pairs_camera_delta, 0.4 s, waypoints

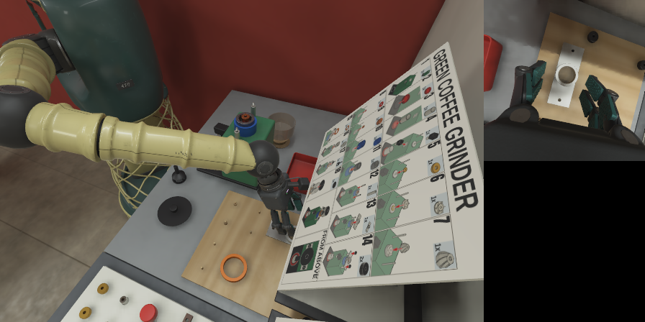R 138 161 710, 41 72 56, -39 69 -60, 72. Camera 1491, -2 -66 -75

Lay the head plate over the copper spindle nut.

position x=+12 y=+29 z=+10 rotation rx=-0.8 ry=+1.5 rz=-1.0
